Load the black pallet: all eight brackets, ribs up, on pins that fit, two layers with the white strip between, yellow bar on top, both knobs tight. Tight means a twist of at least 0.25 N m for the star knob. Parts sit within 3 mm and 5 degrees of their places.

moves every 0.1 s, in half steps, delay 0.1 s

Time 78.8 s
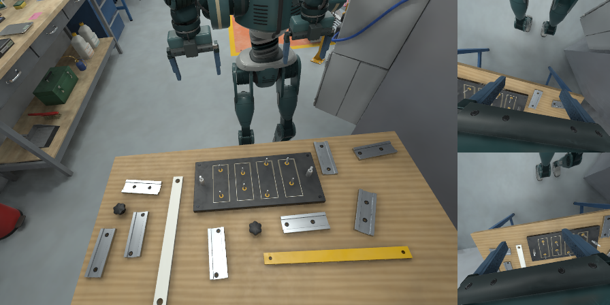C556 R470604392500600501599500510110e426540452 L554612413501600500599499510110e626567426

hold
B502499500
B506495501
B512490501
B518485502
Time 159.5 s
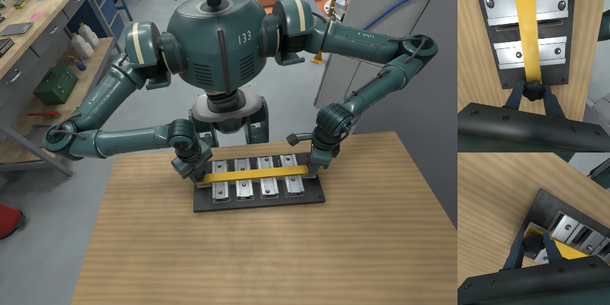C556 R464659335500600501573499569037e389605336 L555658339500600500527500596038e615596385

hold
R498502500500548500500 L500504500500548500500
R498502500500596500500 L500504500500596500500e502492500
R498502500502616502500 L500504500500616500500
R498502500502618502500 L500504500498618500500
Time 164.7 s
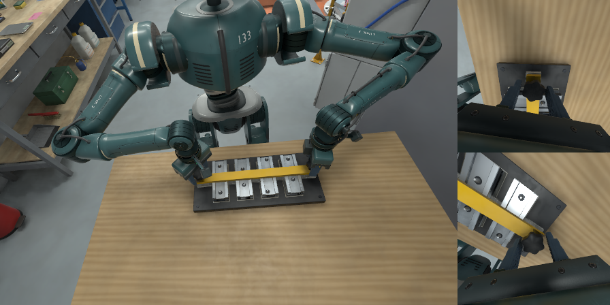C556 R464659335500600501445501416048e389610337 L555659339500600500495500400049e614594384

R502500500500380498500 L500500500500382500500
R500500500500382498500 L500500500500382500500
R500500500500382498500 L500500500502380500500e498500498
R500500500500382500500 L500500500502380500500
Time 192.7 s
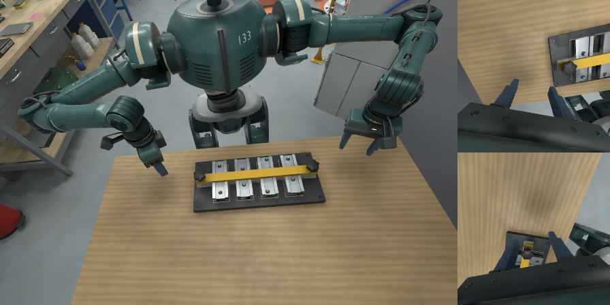C556 R439638335500600501455499589060e368597354 L581638340500600500407500537061e620587403

done
